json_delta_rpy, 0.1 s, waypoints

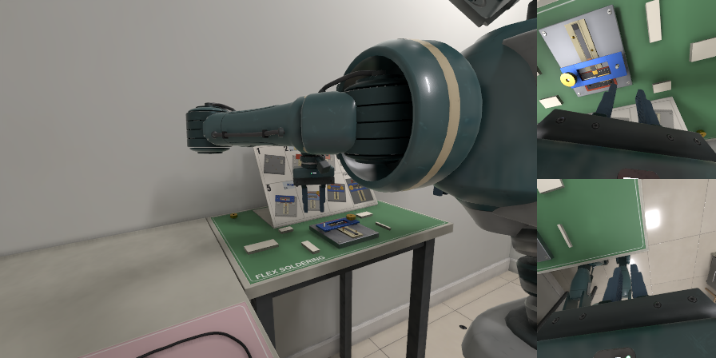R 308 -172 956, -1 0 -100, 17 -98 0, 15. L 412 160 920, 0 0 -100, 31 95 0, 34. Base. Camera -232 440 1161, 95 -22 -21, -24 -97 -6

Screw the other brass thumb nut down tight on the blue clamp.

{"right": {"position": {"x": 0.2, "y": 0.1, "z": 0.4}, "rotation": {"roll": -0.1, "pitch": 0.6, "yaw": -0.5}}, "left": {"position": {"x": 10.7, "y": 47.6, "z": 0.0}, "rotation": {"roll": 0.1, "pitch": -0.5, "yaw": 21.0}}, "base": {"forward": 0.1, "left": 0.1, "turn_left": 0.0}}
